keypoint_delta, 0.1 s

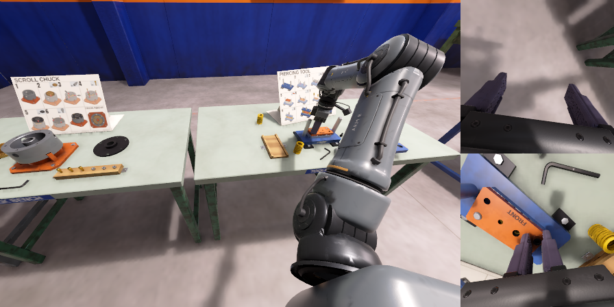R 427 443 648, 0 100 0, -52 0 -86, 20. L -356 762 -76, -15 94 30, 61 -16 78, 94. Base. Head -73 43. Camera 1396, 0 68 73, 100 0 0

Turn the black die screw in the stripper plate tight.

R500499500484500506516500494 L500500500 E501500
